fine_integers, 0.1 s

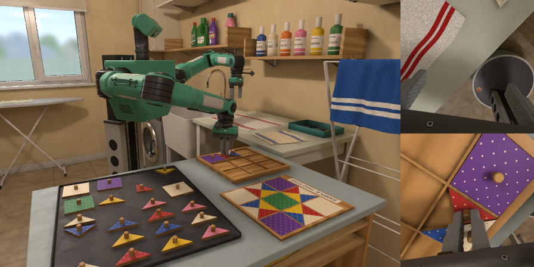R 542 -38 36, 0 -1 -100, -97 -24 1, 11. L 406 412 221, 0 0 -100, 0 -100 0, 110. Base. Camera 1021 -1093 439, -48 84 -26, 87 50 -1
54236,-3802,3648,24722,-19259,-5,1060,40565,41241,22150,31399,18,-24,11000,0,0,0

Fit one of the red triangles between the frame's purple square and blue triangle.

54216,-3784,3564,24707,-19264,-3,2160,40560,41225,22152,31408,18,-10,11000,-3,1,4
